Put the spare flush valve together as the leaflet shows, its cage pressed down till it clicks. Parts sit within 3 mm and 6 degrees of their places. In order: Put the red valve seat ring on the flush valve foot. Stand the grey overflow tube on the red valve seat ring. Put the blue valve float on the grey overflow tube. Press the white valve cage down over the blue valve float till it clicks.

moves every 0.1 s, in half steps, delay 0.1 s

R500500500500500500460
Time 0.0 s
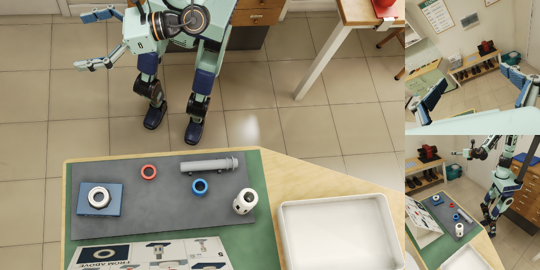C567 R447697389405530491495513599138e512623464

R502506497500498500460
R508518491501494498460
R516538480504488498460
R524560465506480495460
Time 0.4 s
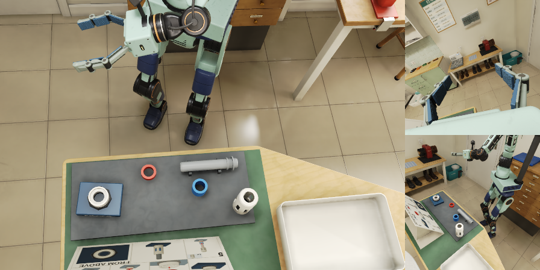C567 R448700388405530489492513599112e513623463

R530578453509474494463
R535588449510470492500
R538590448510468492500e517514451
R539590449508468491500e516518448
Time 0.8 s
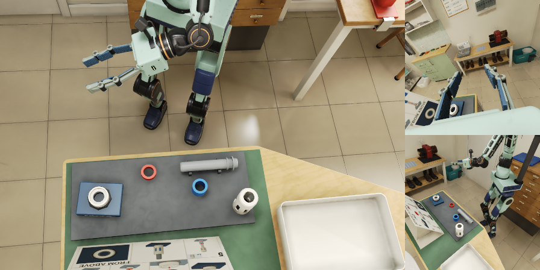C567 R455717377410535473473507596068e518625454

R541592451510468490500
R545590451510466490500
R546590454508466491500
R548590458510468492500
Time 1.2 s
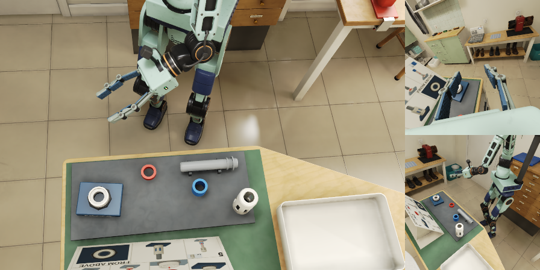C567 R462735367420542457454503589068e523630442

R550590459511468491500
R551590460510468490500
R553592461508468491500
R555590465508466491500
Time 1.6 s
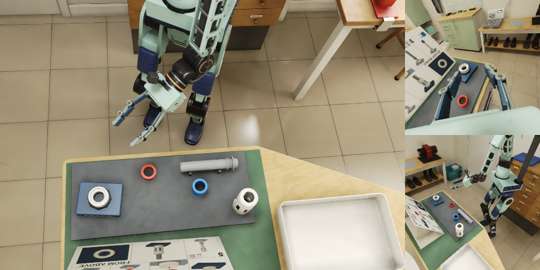C567 R473755358434549443435500576068e527639428

R557590469508466491500
R556586475508468491500
R547574481508474491500
R532554488506482495500e498534467
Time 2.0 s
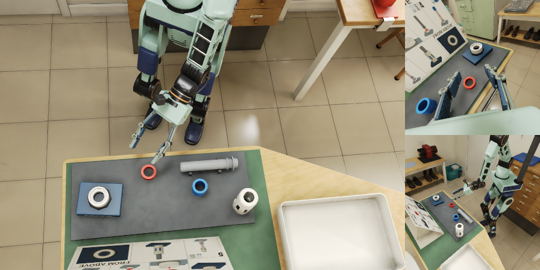C567 R486777351454557432417499556068e528650414

R518534495502488497500e500524478
R507518497501494498500
hold
hold
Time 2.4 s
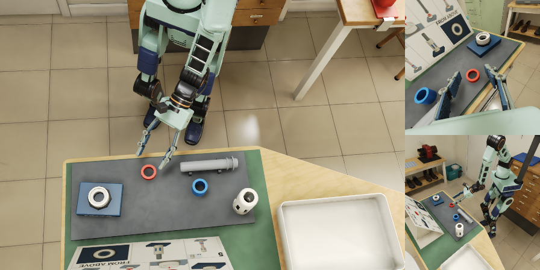C567 R489784350459559431414500550068e527656409

R501500498
hold
R500500500
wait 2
R500502500
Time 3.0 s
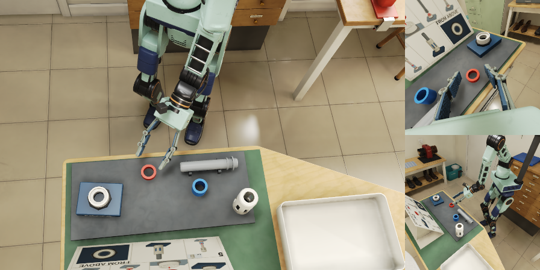C567 R490784349460560431414500550068e527656409

R499506497
R500512493
R499522487
R498532482
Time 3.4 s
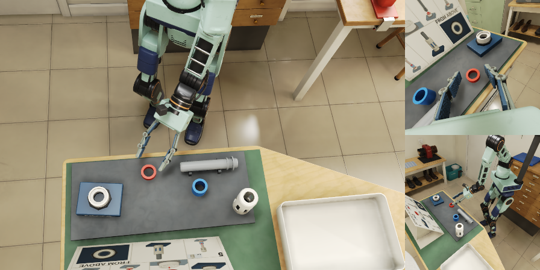C567 R489786348460560431414500550068e527657408

R496536481
R495534482500498500500
R493526488
R496516492
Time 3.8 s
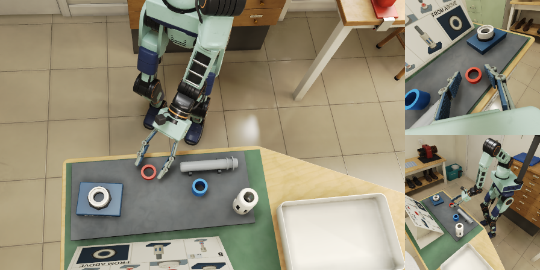C567 R488793344460560430413500550068e527664403

R499508497
hold
hold
R500500500500500500468
hold
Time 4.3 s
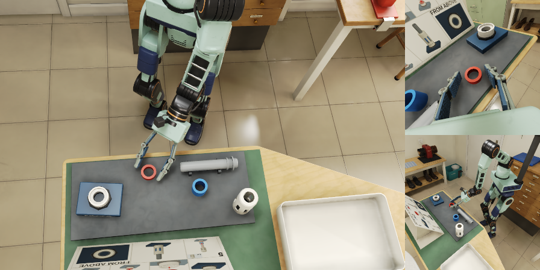C567 R488795344460559430413500549068e526667401

hold
hold
hold
hold
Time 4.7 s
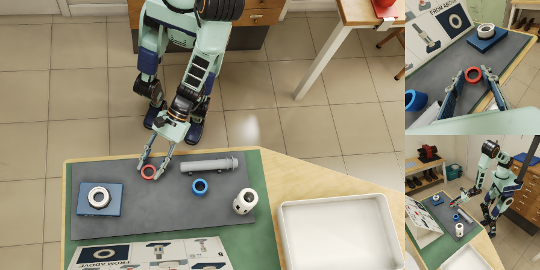C567 R488795344460559430413500549046e526667401

hold
hold
R498486499
R495470497
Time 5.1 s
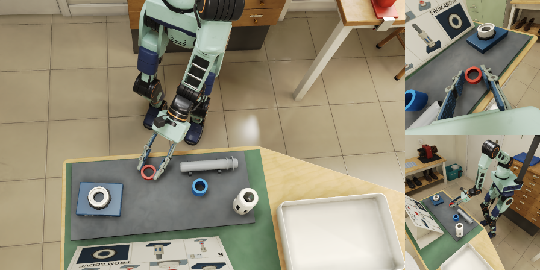C567 R488795344460559430413500549045e526667401

R479454485500504500500
R458444473500510500500
R437446457500512500500
R422454447500512500500e472478512
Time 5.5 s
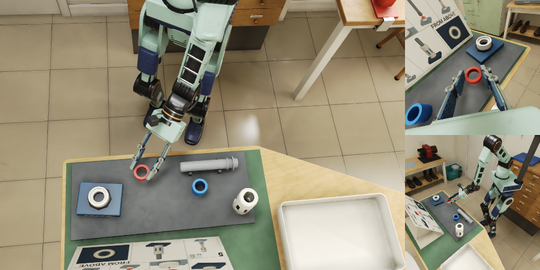C567 R483786341458559431415500552045e524659406

R416466443500512500500e473494501
R413474443500512500500e473504494
R418484446500510500500e476516486
R427494450500510500500
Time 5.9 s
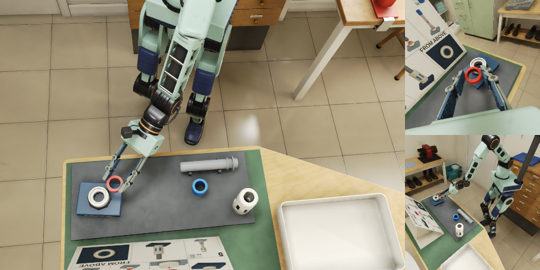C567 R465777329452560436420500560045e518657407

R450508466
R474518482499504502500
R490516493
R497508498
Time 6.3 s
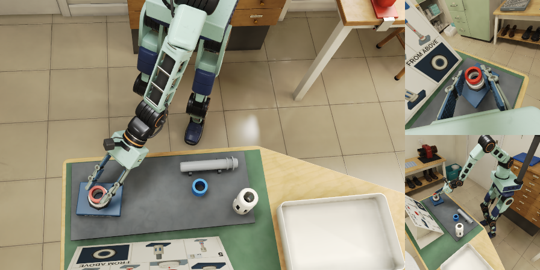C567 R453778321449560439423500564045e514662403

hold
hold
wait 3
R502502501
R502504501
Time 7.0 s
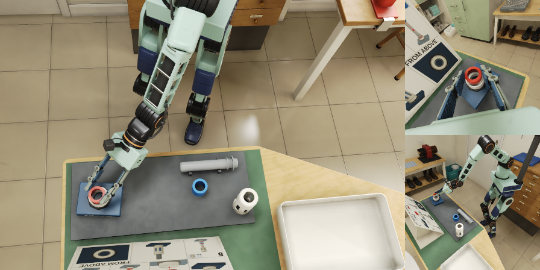C567 R453779321448560439424500564045e514663402

R500506500
R500508500
R500510500
R500508500
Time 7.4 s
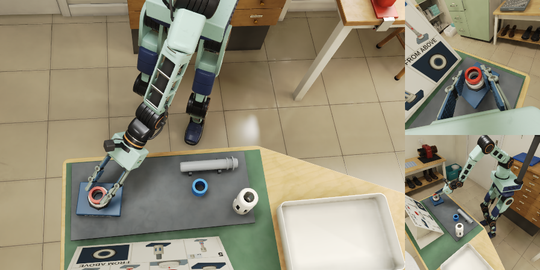C567 R453781321448560439424500564045e514664401

R500508500
R500508500
R500508500
R500508500
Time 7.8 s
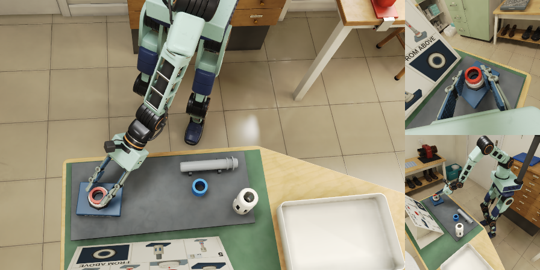C567 R453783321448559439424500564045e513665400

hold
R502502501
R502502501501500498500
hold
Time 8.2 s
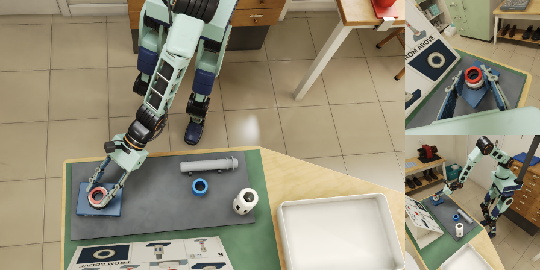C567 R453783321448559439424500564045e513666400

hold
R500502500500500500521
hold
hold
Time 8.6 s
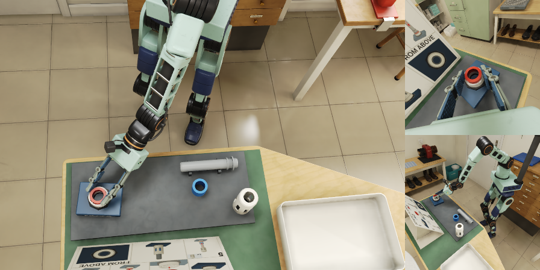C567 R453784321448559439424500565050e513666400

hold
hold
hold
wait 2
R506490502
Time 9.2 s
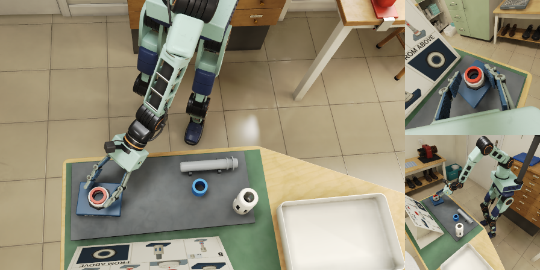C567 R453784321448560439424500564066e513666400

R514478505499500497500
R528474509505504486500
R540476508509506477477
R549480509512506472500
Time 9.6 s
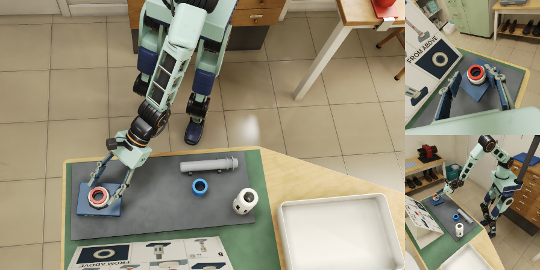C567 R456780322450563440424503565066e514661403

R554486513513506467500
R559490516512508465500
R558494518514508466500
R559494516514506466500
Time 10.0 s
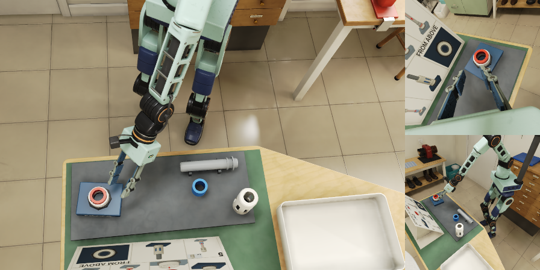C567 R468777325465578448430515570043e517653410

R558496518512508465500e511486512
R557498522514508466500e500488510
R557500522514506466500e493490507
R557500522512506465500e487492505
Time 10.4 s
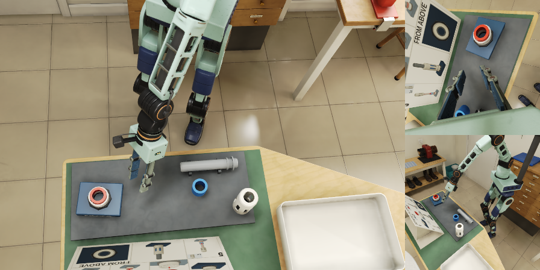C567 R483776330487590458440526576043e520650413

R557500522513508463500e481494504
R556502524515508464500
R555502526514506466500
R557502527512506465500
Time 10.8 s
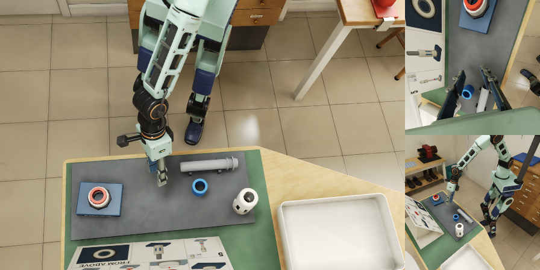C567 R496776335510594468453533582043e517649414

R557504527512508465500
R555504526512508465500
R556504528514506466500
R555504530514506466500
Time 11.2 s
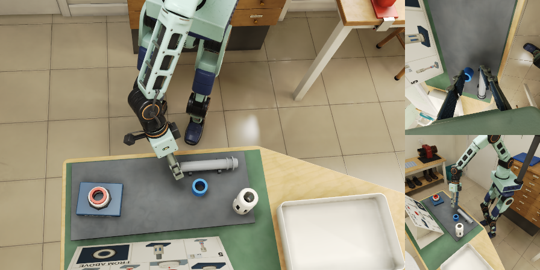C567 R508776340533591474467536587043e512649413

R553506532512506465500
R551508532512508465500
R549510531512508465500
R541512528511506469500
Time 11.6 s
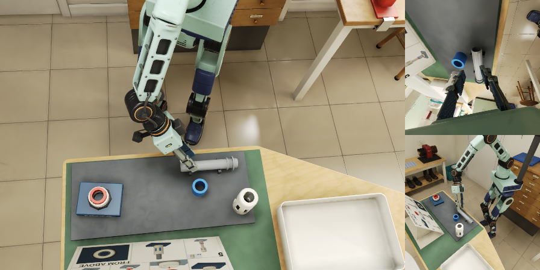C567 R520778347554582480481535592043e506651411

R530512523509504477500
R519514518506502485500
R510512510504500491500
R505510503
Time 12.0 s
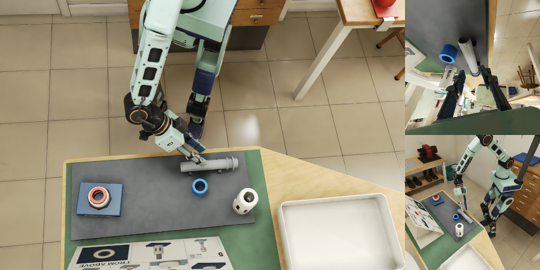C567 R526780352566573483489532594043e502656407

R502506501
R500502500500500500500
hold
hold
R501506498
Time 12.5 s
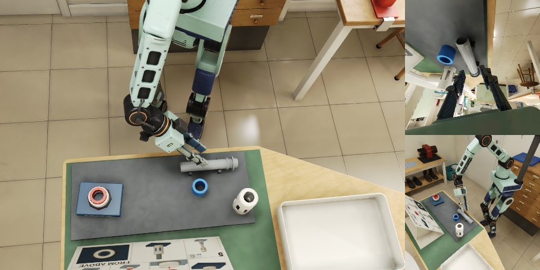C567 R526782352567573483489532594043e501657406

R503512495
R507524493
R510532490
R511534488498502499500
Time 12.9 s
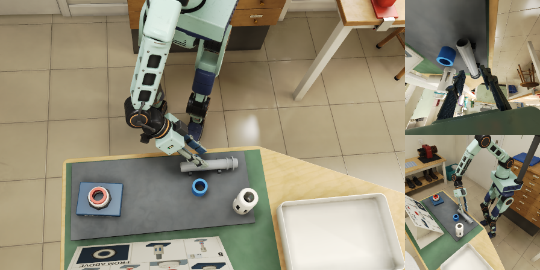C567 R527783351567573483489532594043e501660404

R510532490
R506526492
R503516495
hold
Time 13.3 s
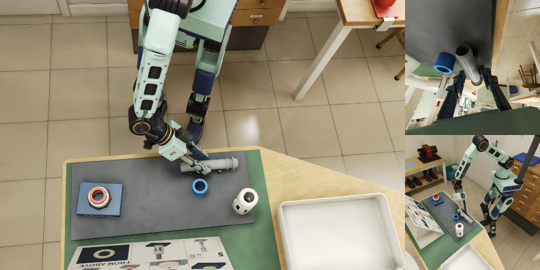C567 R529791349567572483490532594043e500665401

R500502500
hold
R500500500500500500476
hold
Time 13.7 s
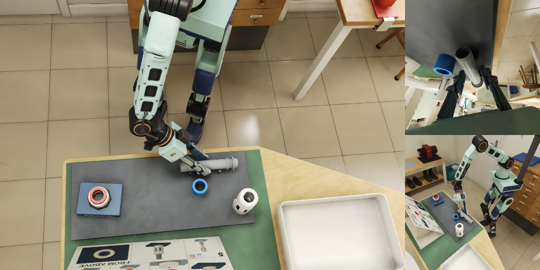C567 R529792348567572482490532594043e500666400

hold
hold
hold
hold
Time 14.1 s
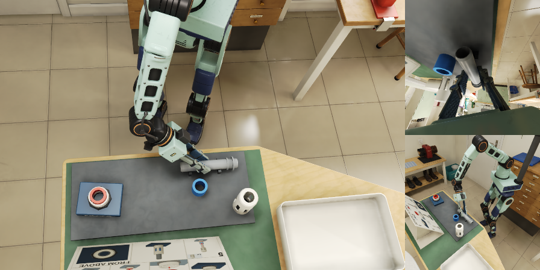C567 R529792348567572482490532594029e500666400

hold
hold
R499488504
R496476509499498502500
R484468513490496508500
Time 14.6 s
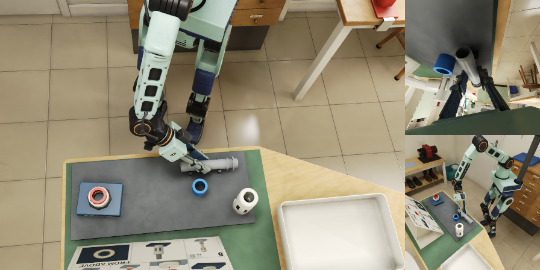C567 R529791348567572482490532594029e500665401

R470464511484492513500
R458462508479490517500
R453464502476488520500
R447466496475488522500
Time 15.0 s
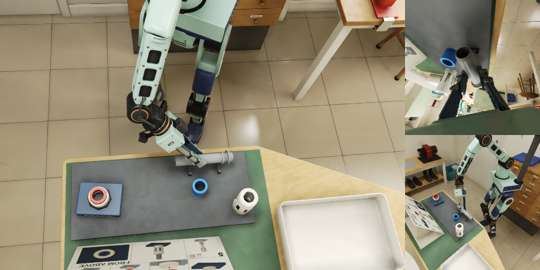C567 R525785351562575478483540590029e501656407

R445468492476490525500
R443470488476490525500
R443472488478490526500
R442472485479492527500
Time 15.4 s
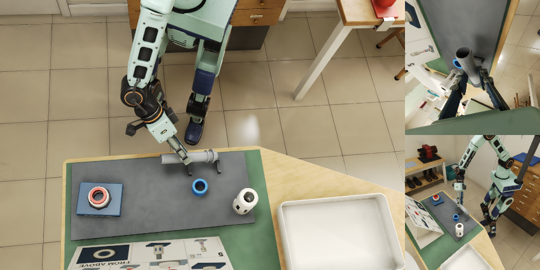C567 R511776349549581467466553578029e500647415

R444472483478492529500
R443472481478492529500
R443474481481494528500
R441474479481494528500
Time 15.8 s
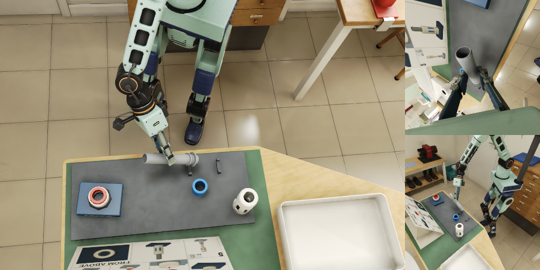C567 R499770346534583456450556566029e500641422

R441476479481494531500
R443476478483494532500
R444474476483492532500
R442476475484492530500
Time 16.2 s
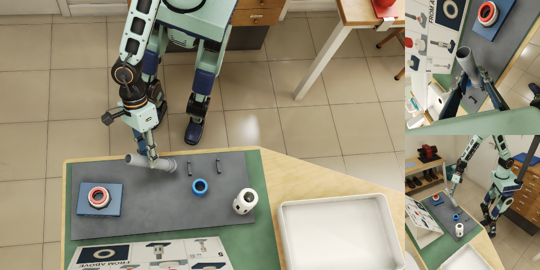C567 R486765341517582446435551556029e500638427

R442478475486494531500
R443478473486494534500
R446478473487492533500
R445478470489492534500
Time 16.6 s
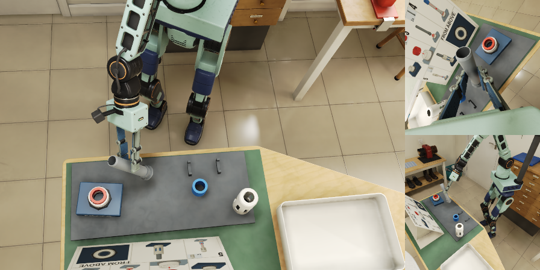C567 R473760336500578437421538548029e500637428

R445480470489492534500
R447484468491492535500
R448484467491492535500
R456488465493492532500
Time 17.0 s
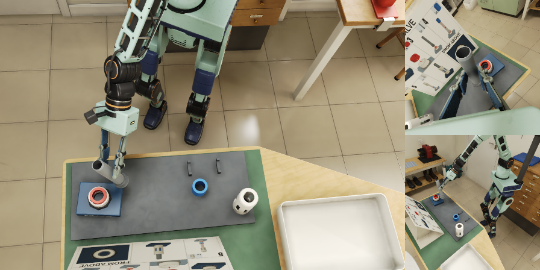C567 R461756330485571431411520540029e507640423

R464494468495492528500
R475502473497494522500
R487508484498496513500
R496508492
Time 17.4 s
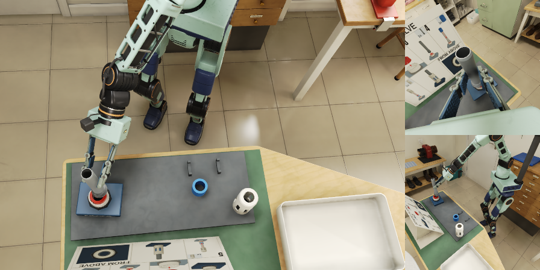C567 R453754323475565428406503534029e514646416

R499506497
hold
hold
hold
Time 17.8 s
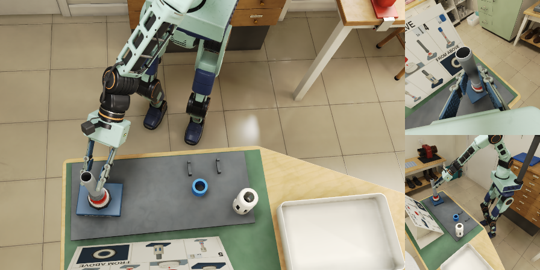C567 R453756322474564428406500534029e516648414

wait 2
R500502500
R500506500499500502500
R500508500
R500508500
R500508500
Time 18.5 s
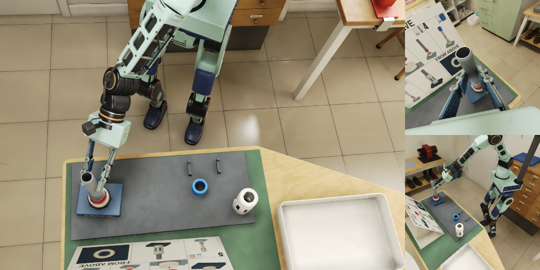C567 R453757322474564427406500534029e517649413

R500510500
R500510500
R500510500
R500510500
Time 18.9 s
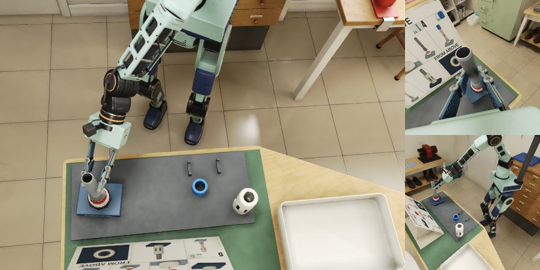C567 R453759322474564427406500534029e517651411

R500510500
R500508500
R500506500
R502504501
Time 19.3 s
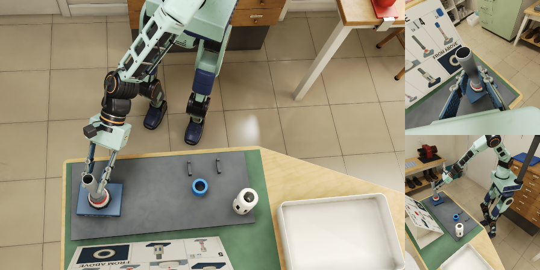C567 R453761322474564427406500534029e518653410

R502504501
hold
hold
R500500500500500500500
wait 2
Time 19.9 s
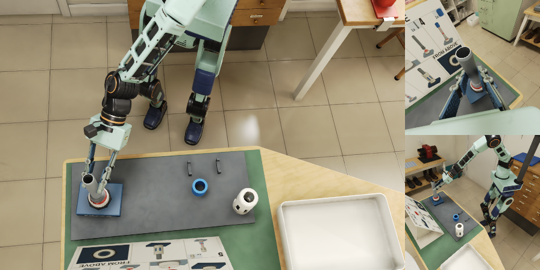C567 R453761322474563427406500534029e518653410

hold
R500500500500500500521
hold
hold
hold
